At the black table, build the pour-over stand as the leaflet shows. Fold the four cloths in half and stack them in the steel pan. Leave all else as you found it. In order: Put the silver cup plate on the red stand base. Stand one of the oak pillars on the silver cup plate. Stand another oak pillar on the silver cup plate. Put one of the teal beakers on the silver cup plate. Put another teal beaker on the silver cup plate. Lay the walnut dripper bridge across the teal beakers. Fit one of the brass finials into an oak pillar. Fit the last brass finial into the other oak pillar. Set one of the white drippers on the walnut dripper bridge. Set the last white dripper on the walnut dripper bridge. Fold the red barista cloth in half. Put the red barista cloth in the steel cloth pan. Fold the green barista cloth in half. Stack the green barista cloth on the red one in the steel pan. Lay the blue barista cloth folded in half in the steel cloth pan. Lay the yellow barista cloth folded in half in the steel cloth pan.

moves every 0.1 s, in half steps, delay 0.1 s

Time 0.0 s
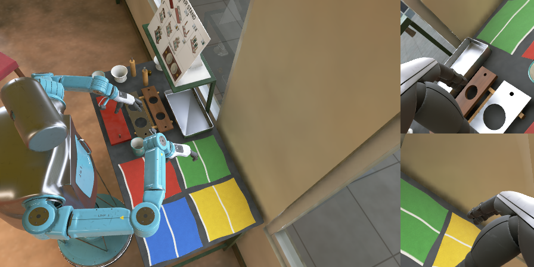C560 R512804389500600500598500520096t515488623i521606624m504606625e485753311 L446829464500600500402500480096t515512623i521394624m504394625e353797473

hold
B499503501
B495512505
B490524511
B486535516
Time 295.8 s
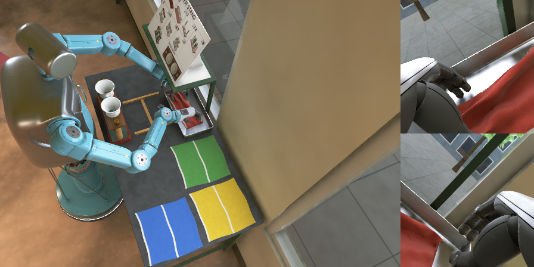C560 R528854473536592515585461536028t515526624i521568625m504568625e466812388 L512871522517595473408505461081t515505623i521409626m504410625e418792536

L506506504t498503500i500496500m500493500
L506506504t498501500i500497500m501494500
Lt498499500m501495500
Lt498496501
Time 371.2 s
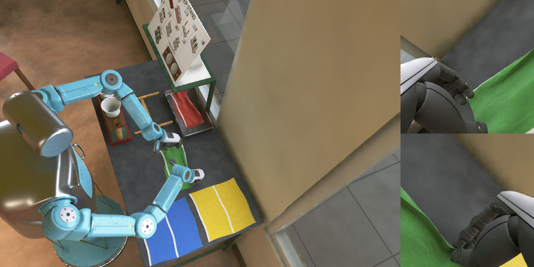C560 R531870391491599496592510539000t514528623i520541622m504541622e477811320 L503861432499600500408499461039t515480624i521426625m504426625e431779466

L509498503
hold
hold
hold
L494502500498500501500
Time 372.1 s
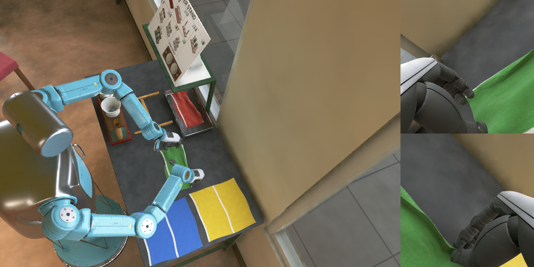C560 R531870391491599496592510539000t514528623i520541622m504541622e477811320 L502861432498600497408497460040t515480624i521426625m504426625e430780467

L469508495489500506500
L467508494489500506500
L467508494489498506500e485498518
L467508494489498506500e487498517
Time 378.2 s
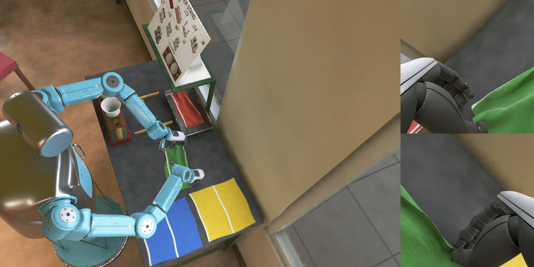C560 R531870391491599496592510539000t514528623i520541622m504541622e477811320 L509860435500600500408500461040t515480624i521426625m504426625e432780463

L477508501501500497500e493496511
L473510500
L472510503501500497500t500501500m500499500
L470512503
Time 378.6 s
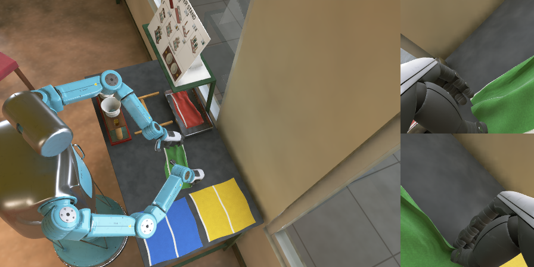C560 R531870391491599496592510539000t514528623i520541622m504541622e477811320 L504862435502600501408502461040t515481624i521425625m504426625e430780466

L471512501501500497500
L475516500
L479520500
L486524502
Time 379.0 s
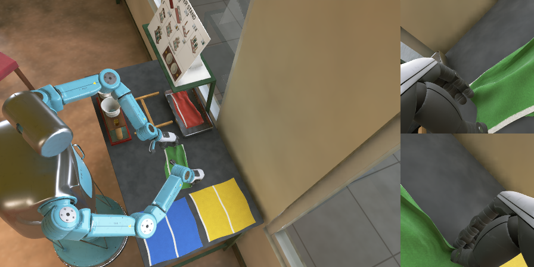C560 R531870391491599496592510539000t514528623i520541622m504541622e477811320 L498865435503600502408504461041t515481624i521425625m504425625e427781469

L492528501
L498528501
L500522500
L500518500
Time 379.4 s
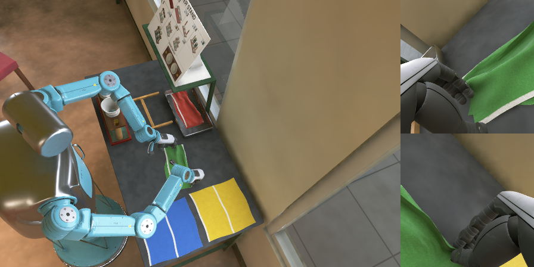C560 R531870391491599496592510539000t514528623i520541622m504541622e477811320 L497870436503600502408503461041t515481624i521425625m504425625e427785469

L500512500
hold
L500502500
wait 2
L497502499t500499500m500501500
Lt501494499i500504499m500502499
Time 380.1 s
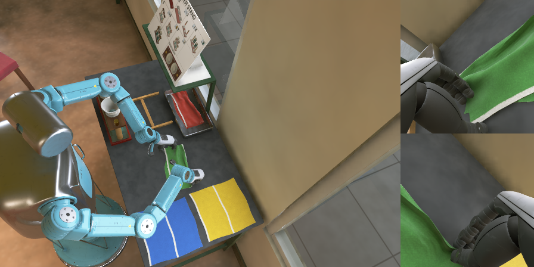C560 R531870391491599496592510539000t514528623i520541622m504541622e477811320 L497872436503600502408504461041t515481624i521425625m504425625e427787468

L495502497t501485497i500510498m500505498
L495502497501500497500t501483497i500511498m500506499e502496499
L495500497t502480494i499513497m500508498
L497498497t502481493i499514496m500509498
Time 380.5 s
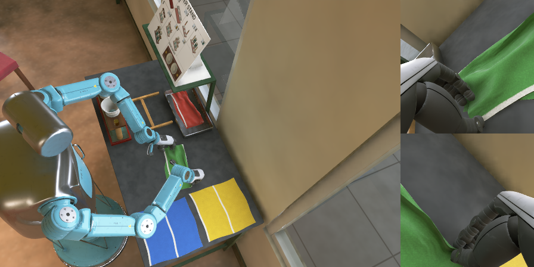C560 R531870391491599496592510539000t514528623i520541622m504541622e477811320 L496872435504600502408505461019t516467622i521435624m504430624e427786468

L496498499t501485495i499512497m500508498
L496500499i500508498m500506499
L495500497t501491497i500509498m500505500
Lt501490496i500511497m500505500
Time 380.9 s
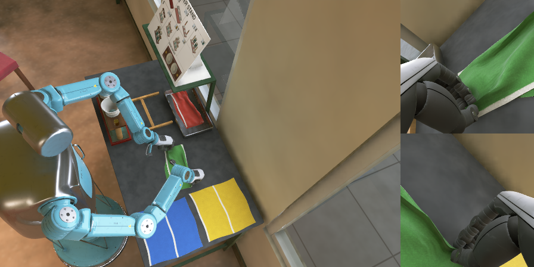C560 R531870391491599496592510539000t514528623i520541622m504541622e477811320 L495872435504600502408505461001t517456619i520442622m504439622e426786469

L497500497
L495500497t500492498i500509497
L497500499499500498500t499497500i500506499m500500501
Lt499501501i500504499
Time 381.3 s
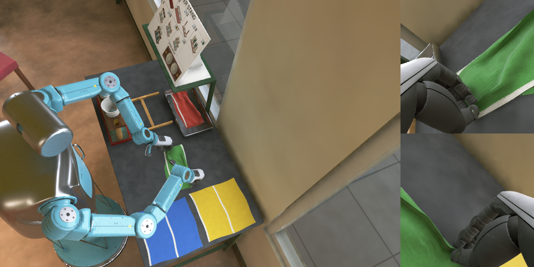C560 R531870391491599496592510539000t514528623i520541622m504541622e477811320 L494872434504600502408505461000t517456620i521442623m504443622e426787469

L500500500t498503502i500503500m500499501
Lt499504502i500501500m500499501
Lt499504502
Lt499504502i500499501
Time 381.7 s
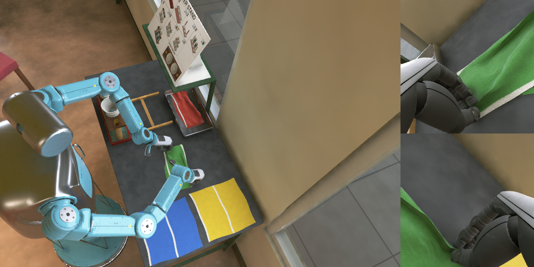C560 R531870391491599496592510539000t514528623i520541622m504541622e477811320 L494872434505600502408505461003t516460622i521443624m504441624e426787469

hold
Lt500496499i500503499m500502500
Lt501485494i499510496m500506498
Lt503476489i499515493m500509496
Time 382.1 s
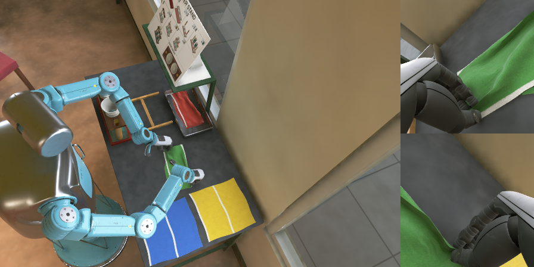C560 R531870391491599496592510539000t514528623i520541622m504541622e477811320 L494872434505600502408505461002t516461623i521444624m504442624e426787469

Li499514494
Lm501505498
Lt503478490i499515494
Lm501505498
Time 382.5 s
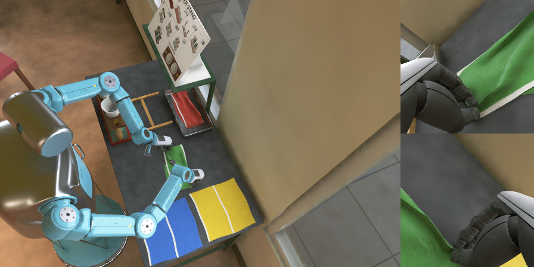C560 R531870391491599496592510539000t514528623i520541622m504541622e477811320 L494872434505600502408505461000t516459622i521445624m504446623e426787469

hold
Lt503477490i500516493m500506498
L500500500
L501494502
L503488501501500502500t502477489i496516493m500506497
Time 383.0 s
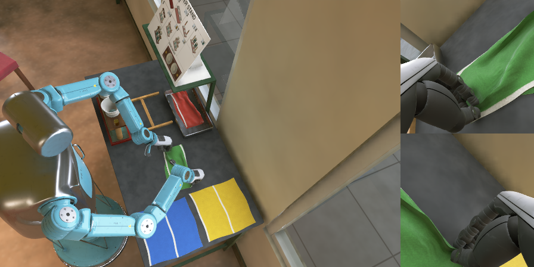C560 R531870391491599496592510539000t514528623i520541622m504541622e477811320 L494872434505600502408505461000t517459623i524445624m505446624e426787469

L507482502
L509478503501500502500i497517493
L512474505499500503500t504478490
L514474506499500503500
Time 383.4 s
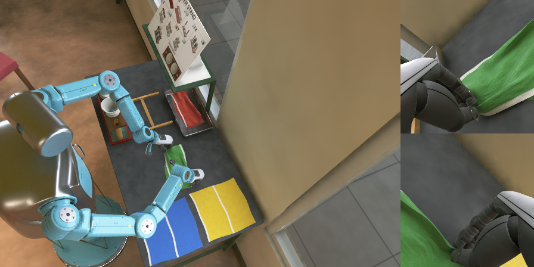C560 R531870391491599496592510539000t514528623i520541622m504541622e477811320 L495869435504600502408505461000t514457622i521444625m504448623e426785470

L519476507499500503500i495515493m500506497
L521478506499500503500
L523478507499500503500t504479490
L523480507499500503500i499517493m501507498
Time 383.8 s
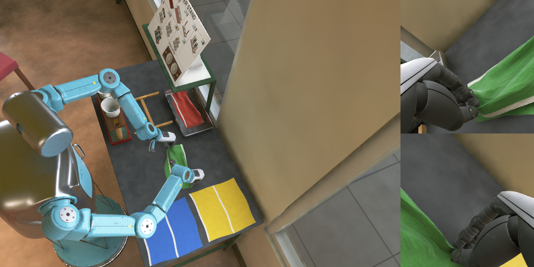C560 R531870391491599496592510539000t514528623i520541622m504541622e477811320 L499864436502600501408502461000t513455622i521446625m503447623e427781470

L519482507i500518492e512482492
L516486505501500502500e510484493
L514488504t505478489m501507497
L509492501
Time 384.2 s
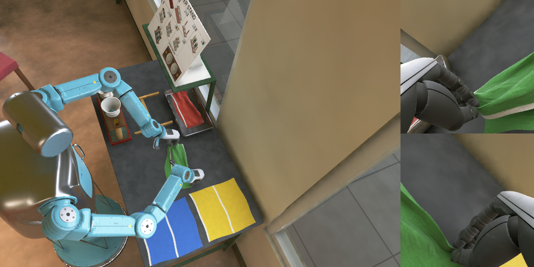C560 R531870391491599496592510539000t514528623i520541622m504541622e477811320 L503860437500600501408501461000t514456622i522446625m503447624e429778468

L504496501
hold
hold
L505496503
